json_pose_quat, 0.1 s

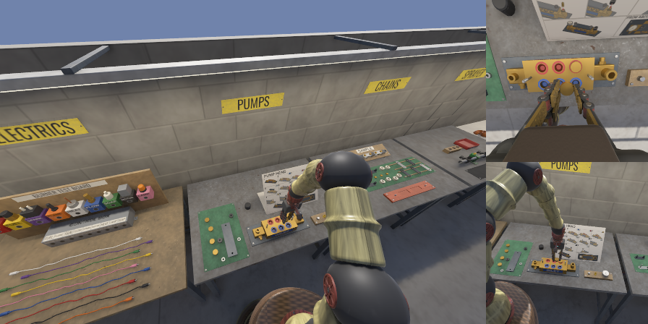R 549 -32 142, 0 1 -100, 35 -94 -1, 30. Base. Camera 61 197 1058, 72 5 -69, 7 -100 0
{"arm": {"position": [0.549, -0.032, 0.142], "rotation": [0.005, -0.984, -0.179, -0.002], "gripper": 0.030}, "base": [0.000, 0.000, 0.000]}

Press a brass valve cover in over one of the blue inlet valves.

{"arm": {"position": [0.546, -0.061, 0.115], "rotation": [0.000, -0.984, -0.179, -0.001], "gripper": 0.000}}
